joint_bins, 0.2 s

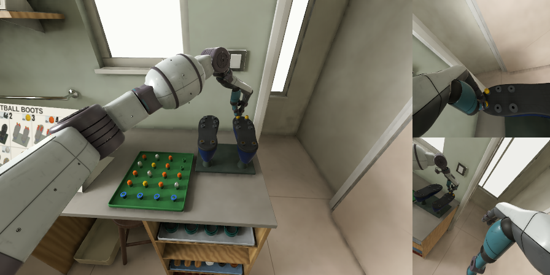R joints 105 82 -17 124 -85 110 -142, 466 -433 470, 0 0 -100, 100 0 0, 119, tips 21 -14 152, 30 130 154, 6 130 155. L joints 113 15 -66 67 82 -69 -14, 901 -107 185, 1 -2 -100, -48 88 -2, 0, tips 21 -48 153, 26 -64 155, 8 -54 89. Torso joints 369. Base. Head 3 36. Camera 241 5 515, 81 4 -59, 5 -100 0

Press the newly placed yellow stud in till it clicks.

128 128 128 128 128 128 128 255 128 128 128 128 128 128 128 128 128 129 128 129 128 129 126 128 0 128 128 128 128 128 128 128 128 129 128 128 128 128 128 128
